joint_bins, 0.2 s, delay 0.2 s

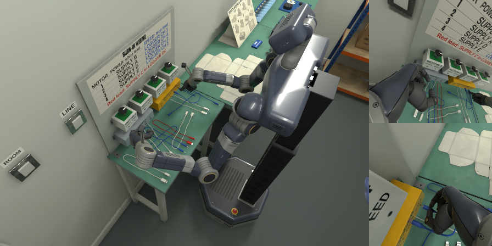R joints 14 28 -44 80 -4 -86 132, 568 -119 81, 47 40 -79, 5 -90 -43, 1, tips 18 35 107, 19 56 108, 7 45 62, -10 43 56, -22 42 50. L joints 65 38 -22 86 72 -99 26, 473 361 291, 9 -87 -48, -93 -25 26, 10, tips 17 -29 106, 18 -65 108, 6 -43 75, -10 -40 66, -21 -39 60. Torso joints 666. Base. Camera 17 817 1216, 28 -51 -81, -86 -51 2

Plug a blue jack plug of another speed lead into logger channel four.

128 128 128 128 128 128 128 0 128 128 128 128 128 128 128 128 128 128 128 128 128 128 128 128 128 128 128 128 128 128 27 128 128 128 128 128 128 128 128 128 128 128 128 128 128 128 128 128 128 128
